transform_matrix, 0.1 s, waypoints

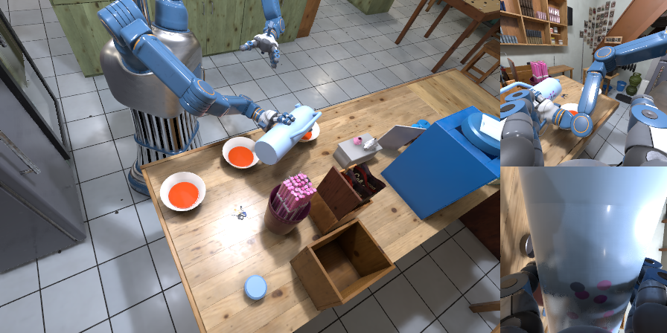R 639 -130 178, 93 -36 0, 3 8 100, 103, tips 0 -60 117, 15 66 117, -15 66 117. L 448 65 358, -4 -100 -7, -99 3 12, 115, tips 0 72 116, 15 -71 117, -15 -71 117. Camera 604 -888 954, -5 57 -82, 95 29 14
right matrix: 0.359 0.033 0.933 0.639 0.929 0.081 -0.361 -0.130 -0.087 0.996 -0.001 0.178; gripper: 0.103; thumb: 0.000 -0.060 0.117; index: 0.015 0.066 0.117; middle: -0.015 0.066 0.117
left matrix: 0.113 -0.993 -0.037 0.448 -0.074 0.028 -0.997 0.065 0.991 0.115 -0.070 0.358; gripper: 0.115; thumb: 0.000 0.072 0.116; index: 0.015 -0.071 0.117; middle: -0.015 -0.071 0.117

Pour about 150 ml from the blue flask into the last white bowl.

right matrix: 0.362 0.001 0.932 0.637 0.932 0.006 -0.362 -0.133 -0.006 1.000 0.002 0.166; gripper: 0.088; thumb: 0.000 -0.029 0.116; index: 0.013 0.048 0.120; middle: -0.014 0.050 0.120
left matrix: 0.112 -0.993 -0.037 0.446 -0.074 0.029 -0.997 0.065 0.991 0.114 -0.070 0.358
